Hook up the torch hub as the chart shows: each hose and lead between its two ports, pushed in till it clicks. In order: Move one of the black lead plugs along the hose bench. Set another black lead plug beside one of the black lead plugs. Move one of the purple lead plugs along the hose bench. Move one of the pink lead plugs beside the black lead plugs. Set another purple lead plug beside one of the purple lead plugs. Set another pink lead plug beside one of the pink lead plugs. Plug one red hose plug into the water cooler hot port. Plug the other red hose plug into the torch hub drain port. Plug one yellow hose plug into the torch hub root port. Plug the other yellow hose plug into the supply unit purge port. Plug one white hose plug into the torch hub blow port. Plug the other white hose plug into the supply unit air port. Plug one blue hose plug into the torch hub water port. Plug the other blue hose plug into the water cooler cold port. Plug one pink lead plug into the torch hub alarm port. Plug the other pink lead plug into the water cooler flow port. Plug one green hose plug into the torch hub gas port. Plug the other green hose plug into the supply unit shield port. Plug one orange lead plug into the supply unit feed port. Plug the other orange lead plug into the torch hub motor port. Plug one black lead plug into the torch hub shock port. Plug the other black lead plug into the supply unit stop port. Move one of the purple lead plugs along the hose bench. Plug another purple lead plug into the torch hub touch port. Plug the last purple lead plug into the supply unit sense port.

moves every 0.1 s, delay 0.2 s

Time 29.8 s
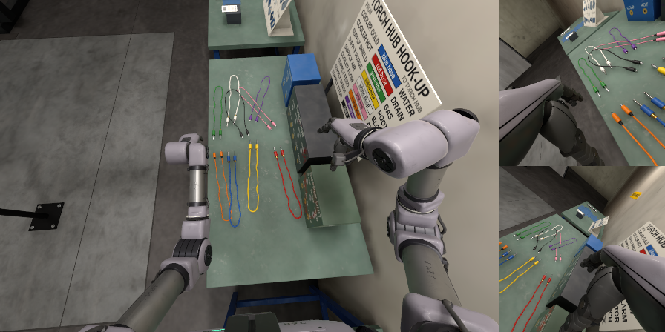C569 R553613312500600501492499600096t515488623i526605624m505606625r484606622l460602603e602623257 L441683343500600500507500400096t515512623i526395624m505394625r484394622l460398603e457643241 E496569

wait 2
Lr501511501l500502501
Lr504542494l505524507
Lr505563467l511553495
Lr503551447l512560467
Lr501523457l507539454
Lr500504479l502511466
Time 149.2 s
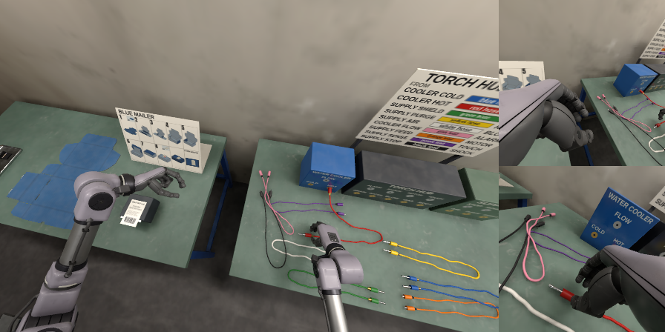C564 R565707273487599505514497599023t515528624i522566625m505566625r489540566l473537559e557642168 L437647303563572471473486405023t515472624i522434625m505434625r489460566l473462559e384630215 E500564

R500516500
R500511500
R500505500
hold
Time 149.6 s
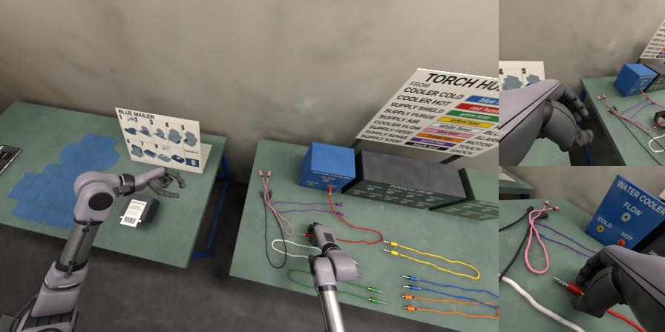C564 R565713273487599505514497599023t515528624i522566625m505566625r489540566l473537559e557643170 L437647303563572471473486405023t515472624i522434625m505434625r489460566l473462559e384630215 E500564

Rm500500501
hold
Rt500501500i500498500m500499501
Rt500505500i500495500m500496500
Rm500495500
Rt500504500i500495500m500495500
Rt500504500i500495500m500496500
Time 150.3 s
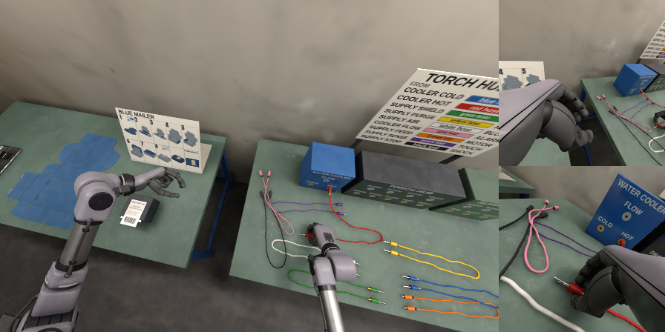C564 R565713273487599505514496599016t515531624i522562625m505563625r489540566l473537559e557643170 L437647303563572471473486405023t515472624i522434625m505434625r489460566l473462559e384630215 E500564

Rt500499500i500499500m500496500
Rm500495501
Rm500496500
Rm500495500
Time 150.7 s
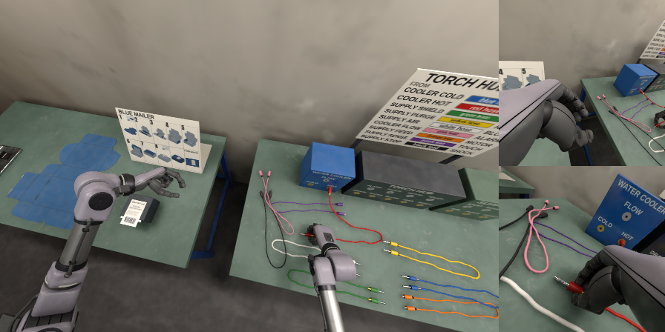C564 R565713273487599506514496599013t515531625i522560626m505558625r489540566l473537559e557643170 L437647303563572471473486405023t515472624i522434625m505434625r489460566l473462559e384630215 E500564

Rt500509498i500495499m500497498r500500499
Rt502524492i499489496m500491495r500500497l500500498
Rt504535484i499483493m500486492
Rt504536482i499482492m500484491r500500497l500500497
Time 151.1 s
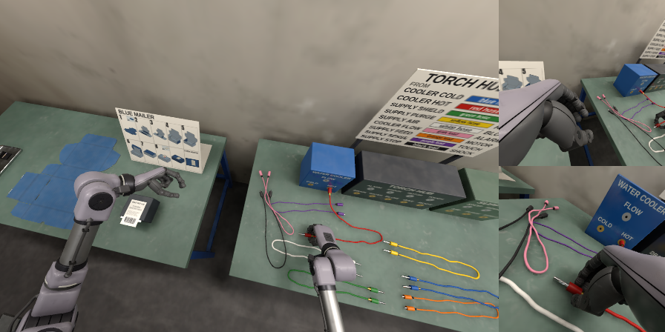C564 R565713273487599506514496599011t515532624i521559625m505556625r489540566l473537559e557643170 L437647303563572471473486405023t515472624i522434625m505434625r489460566l473462559e384630215 E500564

Ri498481492m500483491r500500497
Rt505535483l500500498
Rr500500497l500500498
R500499499t504533485i498481493m500484492r500500497l500500498
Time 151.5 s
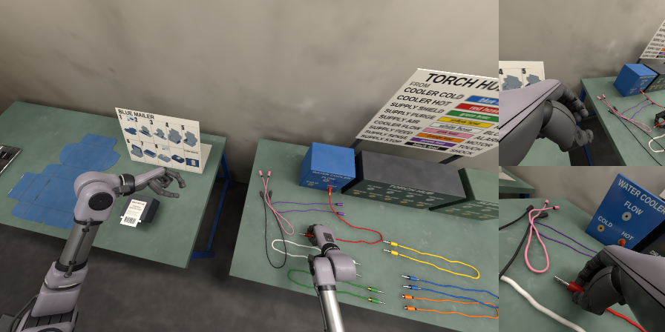C564 R565713273487599505514497599008t515535624i521559625m505556625r489540562l473537556e557643170 L437647303563572471473486405023t515472624i522434625m505434625r489460566l473462559e384630215 E500564

R499491499t503528488i499484494m500486493l500501498
R499479501t503525490i499486495m500487494r500501497l500501498
R498462504500502500500t503522492i499487495m500488495l500501498
R497450507499504501500t502521493i499488496m500489495l500501498
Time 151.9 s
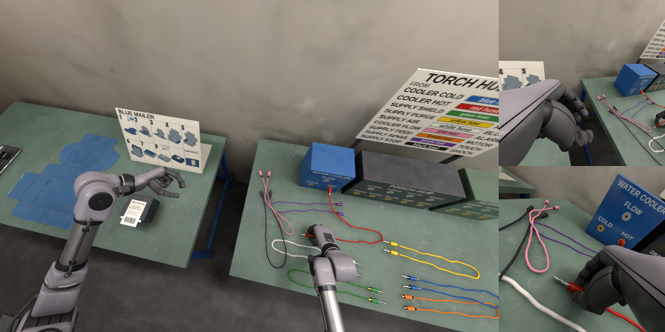C564 R565710273487599505514497599008t515534624i521559626m505556625r489540559l473538554e556643169 L437647303563572471473486405023t515472624i522434625m505434625r489460566l473462559e384630215 E500564

R496445511498507501500t502520493m500490495r500501499
R499446515497509501500t502519494i499489497l500501499
R507451518495512501500m500491496r500501499l500501499
R516459518494515501500t502518494i499490496
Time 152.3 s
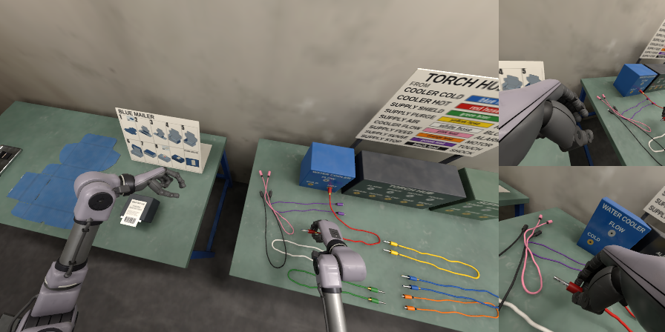C564 R564687277486599504523499597008t515533624i521558626m505555625r488542556l472539551e551644172 L437647303563572471473486405023t515472624i522434625m505434625r489460566l473462559e384630215 E500564

R527473517494517502500i499490496
R535488515494518503500
R541499511494520503500t502516495i499491497m500492496
R538505508494520503500t501514496i499492497m500493497
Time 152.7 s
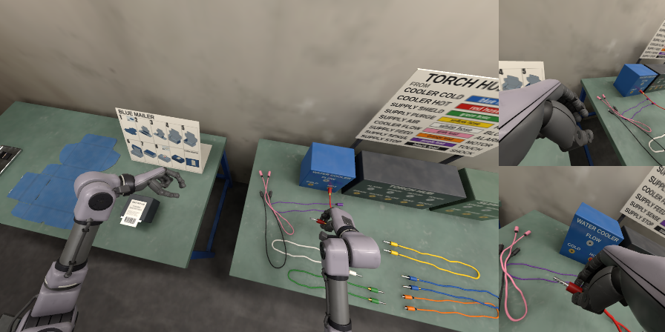C564 R574675284483599500546508589009t515533625i521558626m505555626r488543556l472540551e564648184 L437647303563572471473486405023t515472624i522434625m505434625r489460566l473462559e384630215 E500564

R534510505494520504500t501513496
R533513504494521504500
R531514502495521504500i499493498
R528514502496521505500
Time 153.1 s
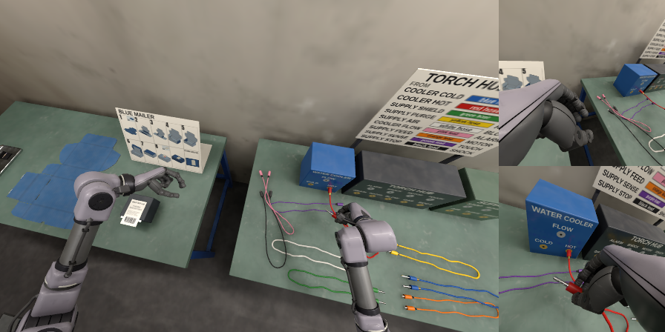C564 R587678286478597497566517573009t515532625i521558626m505555626r488543556l472540551e583645190 L437647303563572471473486405023t515472624i522434625m505434625r489460566l473462559e384630215 E500564

R527515501496522506500
R527515501496522506500
R526516501496522506500
R526516502497522507500t501516496i499491497
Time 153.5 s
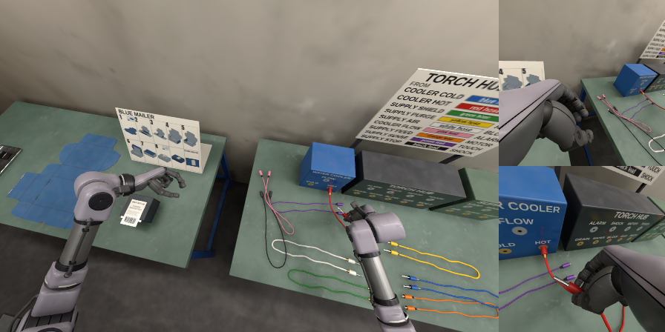C564 R600685287468595500585529543009t515533625i521558626m505555626r488543556l472540551e595641193 L437647303563572471473486405023t515472624i522434625m505434625r489460566l473462559e384630215 E500564

R525517502498522507500t502517495m500492496
R525518503498522507500t502518495i499490497
R524519506499521507500m500491496
R523520509500521506500
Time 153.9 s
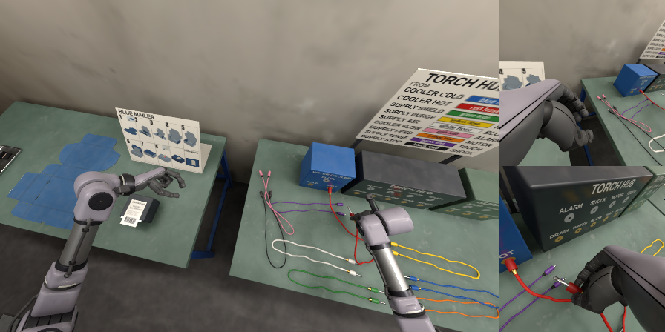C564 R609691288460591507591539517009t515533625i521558626m505555626r488543556l472540551e602637198 L437647303563572471473486405023t515472624i522434625m505434625r489460566l473462559e384630215 E500564

R520520511500519506500
R515518513500516505500
R510514513500511503500
R506509511501507502500
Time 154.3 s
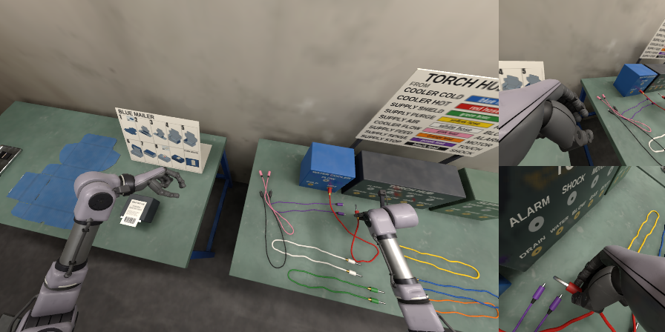C564 R619700293454587520587549488008t515533625i521558626m505554626r488543556l472540551e602637205 L437647303563572471473486405023t515472624i522434625m505434625r489460566l473462559e384630215 E500564

R502504505
hold
R500501500500500499500
R500500500
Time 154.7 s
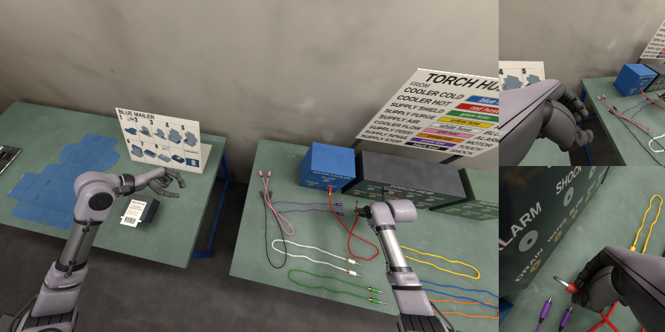C564 R620703296454585524585551483008t515533625i521558626m505554626r488543556l472540551e601638209 L437647303563572471473486405023t515472624i522434625m505434625r489460566l473462559e384630215 E500564

hold
R501500500
R502500505499499500500
R503499511499498500500
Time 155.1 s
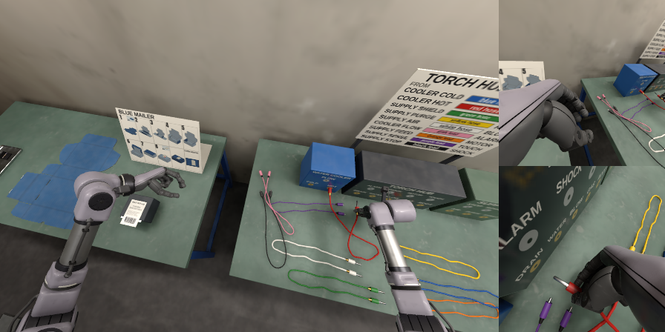C564 R620703296454586524585550483008t515533625i521558626m505554626r488543556l472540551e600638209 L437647303563572471473486405023t515472624i522434625m505434625r489460566l473462559e384630215 E500564

R504498517499498500500
R505498518499498500500
R503499515499499500500
R502500511
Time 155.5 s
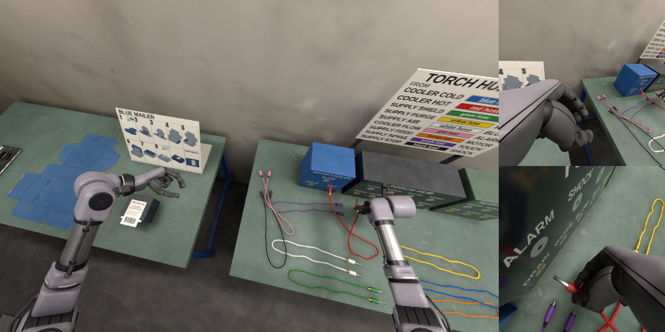C564 R622703301454586522585550484008t515533625i521558626m505554626r488543556l472540551e599639217 L437647303563572471473486405023t515472624i522434625m505434625r489460566l473462559e384630215 E500564

R502500508
R502500507
R501500506
R501500505
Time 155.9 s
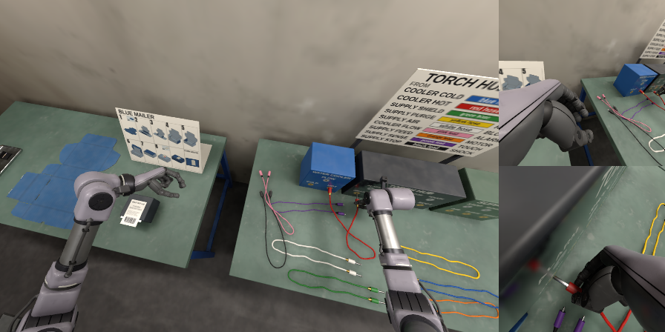C564 R623702306453586521585550484008t515533625i521558626m505554626r488543556l472540551e597639222 L437647303563572471473486405023t515472624i522434625m505434625r489460566l473462559e384630215 E500564

hold
hold
hold
hold
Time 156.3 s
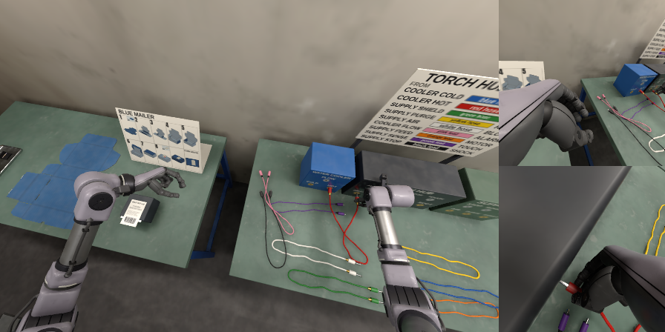C564 R623702308454586521585550484008t515533625i521558626m505554626r488543556l472540551e596639223 L437647303563572471473486405023t515472624i522434625m505434625r489460566l473462559e384630215 E500564

R500498504502500500500t503528489i499485494m500487493r500500501l500500501
R501497508503500500500t505539481i498479490m500481489
R502496511503500500500t505540480i498478490
R502496513m500481489
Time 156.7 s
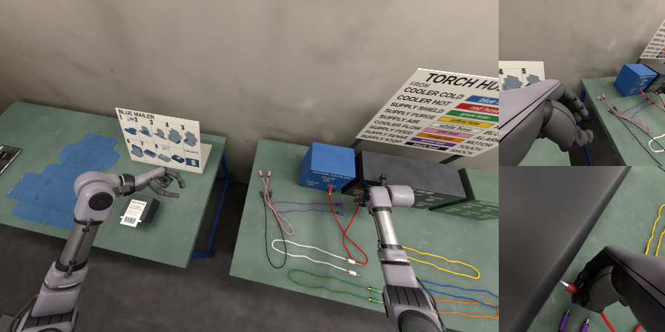C564 R623702308454586522585550485008t515533625i521558626m505554626r488543556l472540551e596639224 L437647303563572471473486405023t515472624i522434625m505434625r489460566l473462559e384630215 E500564

R502497513r500500499l500500499
R502496515t506540480i498478490m500480489
R502496517502500499500
R502496517
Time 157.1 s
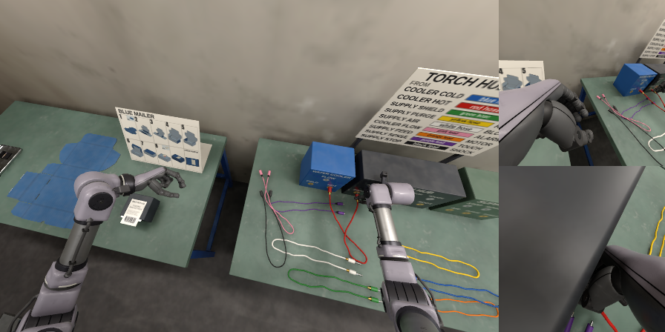C564 R624702312453586522585550485007t514534625i521557626m505554626r488543556l472540551e596639228 L437647303563572471473486405023t515472624i522434625m505434625r489460566l473462559e384630215 E500564

R502496513
hold
hold
R500498505500500500500t506539481
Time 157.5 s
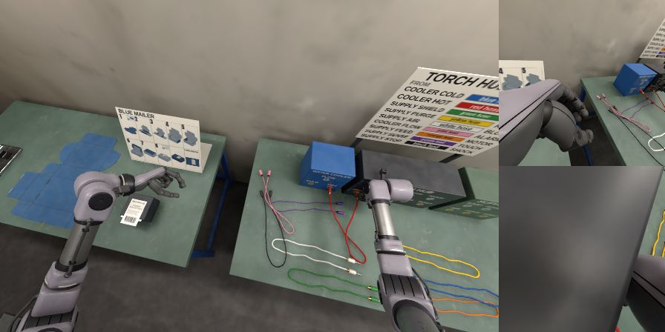C564 R625702314454586522585550485007t514534625i521557626m505554626r488543556l472540551e595638230 L437647303563572471473486405023t515472624i522434625m505434625r489460566l473462559e384630215 E500564

R500500501499500501500t504530488i499485494m500487492r500499502l500499502
R500501501499500501500t502510496i500499498m500501497r500498506l500499504
R500500501t501496499i501508499m500511499r500499507l501497506
R501499500t501494500i501509500m500512500r500500507l501498506
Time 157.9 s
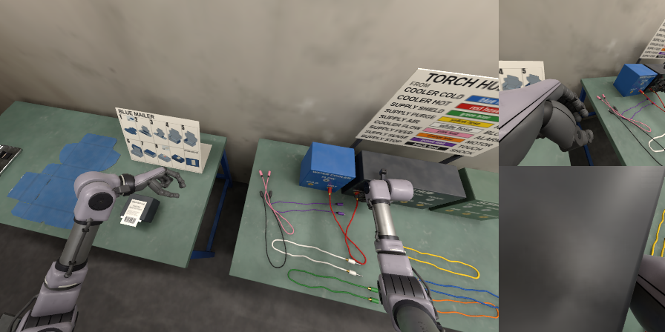C564 R624702313453586521585550484008t514533625i521558626m505555626r488541558l472539552e595639230 L437647303563572471473486405023t515472624i522434625m505434625r489460566l473462559e384630215 E500564

R502496497t501493500i501508500m500511501r500499505l500499505
R501489487500498499500t500496500i500503500m500504500
R498482476500495498500t500499500
R490480470499489497500i500499500m500499500
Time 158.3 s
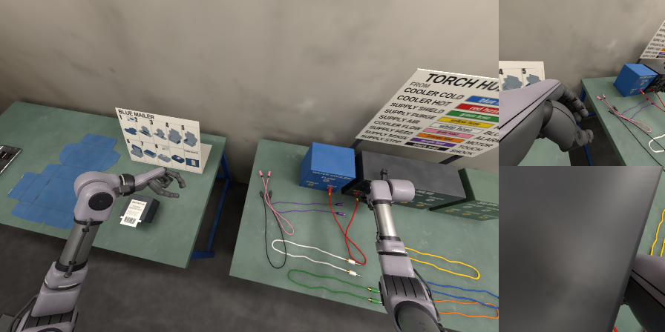C564 R625699310454586520586549486025t515527624i522567625m505567625r489540566l473537559e597638227 L437647303563572471473486405023t515472624i522434625m505434625r489460566l473462559e384630215 E500564

R481484472499484495500t500501500m500499500
R475489482500480494500
R474493491501477494500
R475495499501476493500
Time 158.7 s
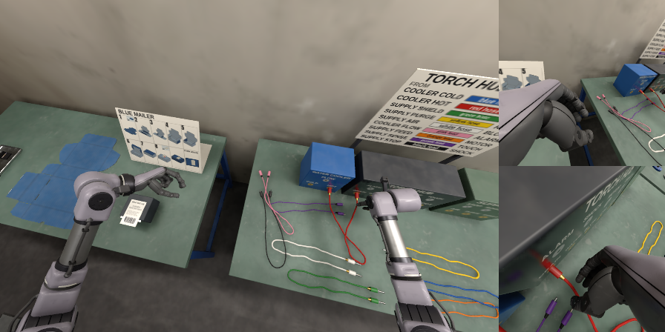C564 R618693300457590511590543503023t515528624i522566625m505566625r489540566l473537559e600638212 L437647303563572471473486405023t515472624i522434625m505434625r489460566l473462559e384630215 E500564

R476497501502476493500
R476498499503476493500
R477499496503477494500
R477500494504477494500
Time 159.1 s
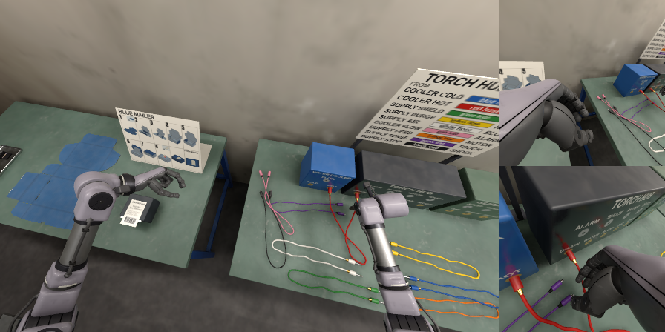C564 R608692299465594500587533536023t515528624i522566625m505566625r489540566l473537559e593643208 L437647303563572471473486405023t515472624i522434625m505434625r489460566l473462559e384630215 E500564

R476500493504476494500
R477500491505477494500
R477500491506477495500
R477500491506477496500
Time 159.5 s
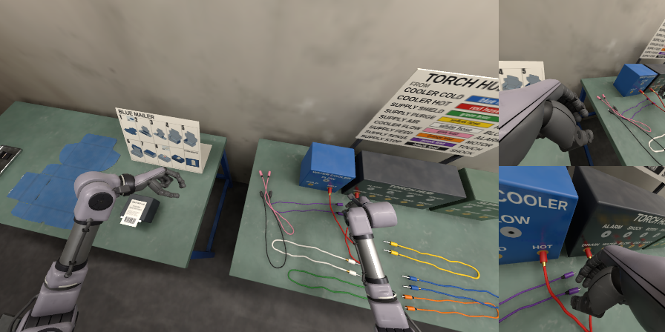C564 R598692295477597495570520569023t515528624i522566625m505566625r489540566l473537559e586645200 L437647303563572471473486405023t515472624i522434625m505434625r489460566l473462559e384630215 E500564

R477500491506477496500
R476501490507477497500
R476502489507478498500
R475503488507478498500
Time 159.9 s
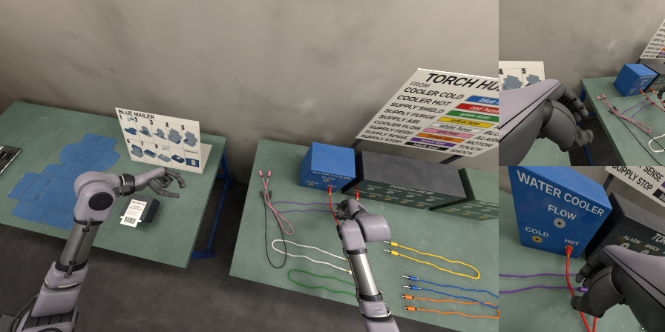C564 R588692291484599497543510590023t515528624i522566625m505566625r489540566l473537559e582646190 L437647303563572471473486405023t515472624i522434625m505434625r489460566l473462559e384630215 E500564

R474503489507478498500
R474503489506480499500
R476503490506483500500
R481503492504488501500
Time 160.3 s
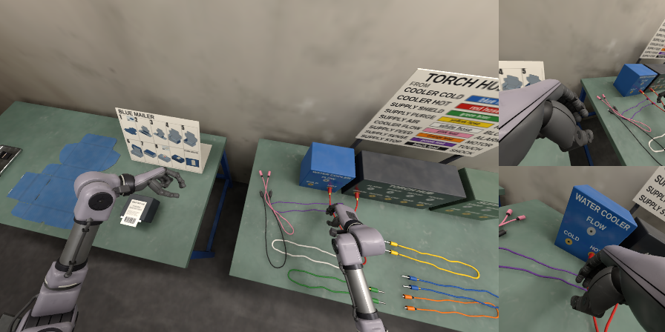C564 R578693287487599502517501598023t515528624i522566625m505566625r489540566l473537559e577645181 L437647303563572471473486405023t515472624i522434625m505434625r489460566l473462559e384630215 E500564

R487502494502493501500
R493501497501497500500
hold
hold
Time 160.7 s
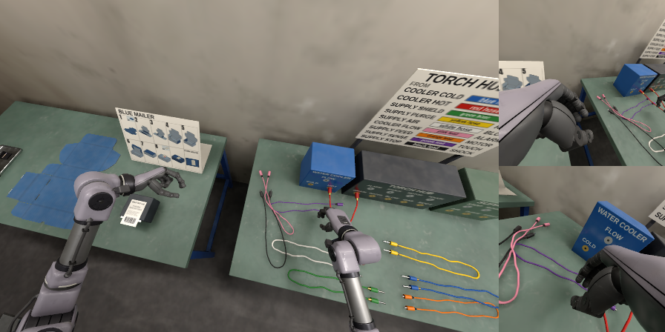C564 R572694285487599504505496600023t515528624i522566625m505566625r489540566l473537559e573644177 L437647303563572471473486405023t515472624i522434625m505434625r489460566l473462559e384630215 E500564

hold
hold
hold
B500497499
B500488495
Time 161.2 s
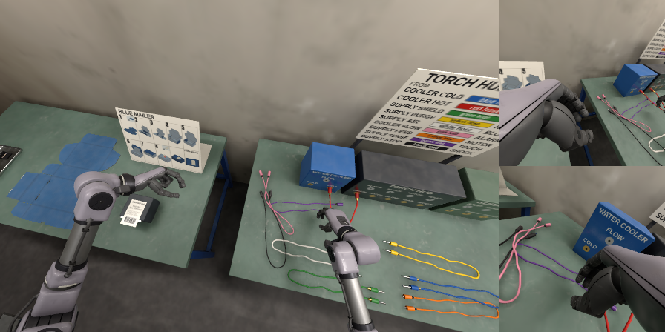C564 R572694285487599504505496600023t515528624i522566625m505566625r489540566l473537559e573644177 L437647303563572471473486405023t515472624i522434625m505434625r489460566l473462559e384630215 E500564

B501476490
B501464485
B501453480
B501444476
